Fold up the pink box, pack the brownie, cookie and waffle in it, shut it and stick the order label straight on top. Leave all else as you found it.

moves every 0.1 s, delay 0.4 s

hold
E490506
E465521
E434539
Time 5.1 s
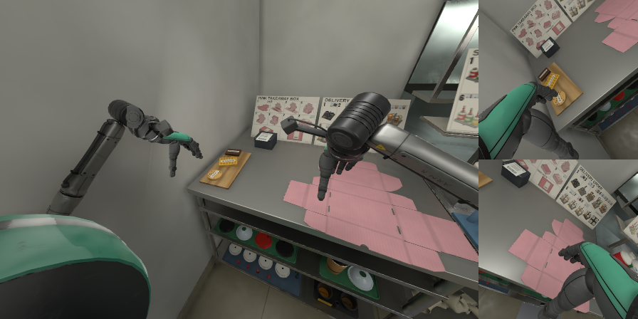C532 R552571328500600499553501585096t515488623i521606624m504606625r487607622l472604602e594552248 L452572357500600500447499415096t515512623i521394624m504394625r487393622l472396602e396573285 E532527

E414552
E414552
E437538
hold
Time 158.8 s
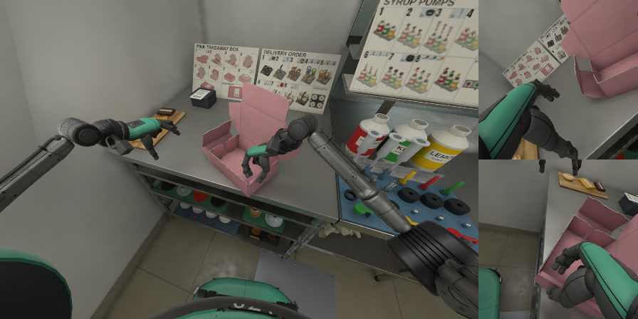C547 R512606327492596471425514565028t516525624i523568625m506568625r490541563l478539557e587583266 L436592351515595527451531419095t515508624i524399625m507398625r490460566l479461559e382567244 E507542

hold
hold
R500486500503506497500 L498501498501503499500t500499500i500502500m500501500
R498472498507513494500 L494500495503505497500t500493500i500508500m500507500
R496475492508516494500 L492500494504505497500t500488500i500512500m500512500
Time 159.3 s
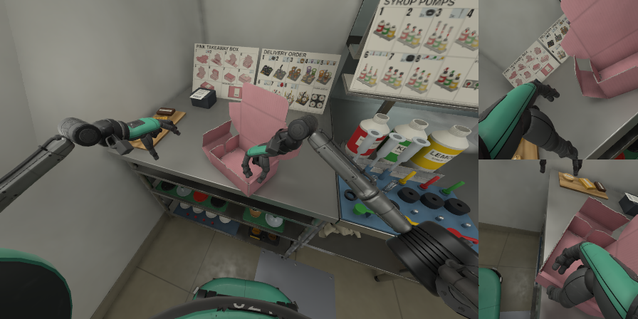C547 R512606327493595471425514565028t516525624i523568625m506568625r490540566l479539559e587583265 L436592351515595527451531419095t515508624i524399625m507398625r490460566l479461559e382567244 E507542

R495487486506517496500 L492500494504505497500t500490501i500505501m500505500l500500499
R495496483504518497500 L492500494503506496500t500501500i500501500m500501500l500500501
R494500481504518497500 L492501494503506496500t500498500i500502500m500503500l500500501
R494501480504518497500 L492501495504505497500t500487500i500507500m500508500r500500499l500500499e505509487
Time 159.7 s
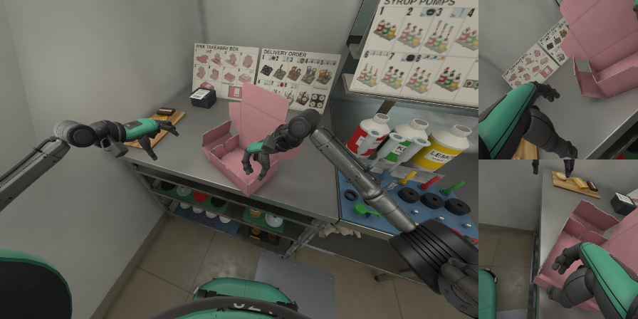C547 R512600326494597477432513572028t516525624i523568625m506568625r490540566l479539559e588581266 L435591349518594529448534421089t515505625i523402625m507400625r490460566l479461559e382567241 E507542

R494501480503518497500 L492501494504505497500t500501499i500501500m500502500r500500501l501500500
R494502479503518497500 L492500494503506497500t500500499i500501500m500502500r500500501
R493502480503518497500 L492500495503506497500t500504499i500498500m500499500
R494501480503519497500 L493500495504506497500
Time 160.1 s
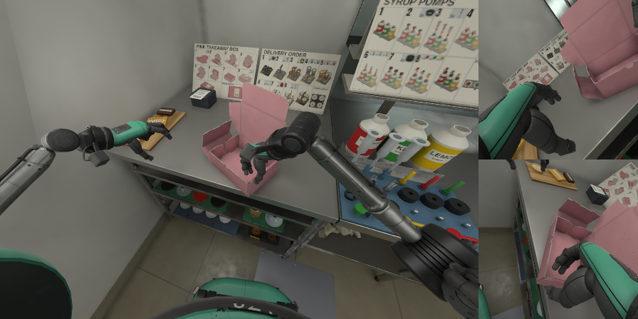C547 R509596319495599486454510588028t516525624i523568625m506568625r490540566l479539559e588583264 L431591346526591532444541428076t515499625i523409625m507407625r490459566l479461560e384571236 E507542

R494501481503518497500 L492500495504505496500t500501500
R495502485503514498500 L494500496502504497500
R497502489502510498500 L496501497501503498500
R498501492501508499500e489496510 L498501498501503499500
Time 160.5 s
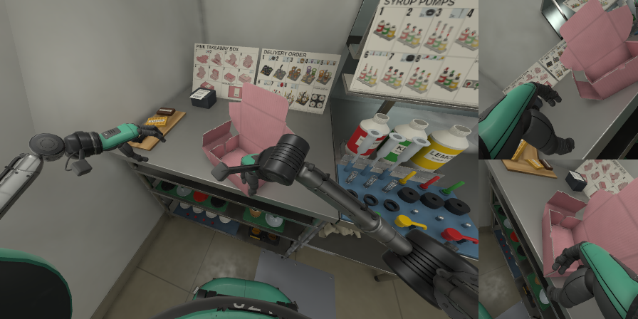C547 R506596311496600493480506598028t516525624i523568625m506568625r490540566l479539559e584587263 L427591344533588535441548435068t515495624i524411626m506411625r490459566l479461560e386575233 E507542

R494500492501506499500e503470532 L498500498502502499500
R498502493500505499500e512452542 L498500499502502499500
R504503498499504499500e508466528
Re499488510
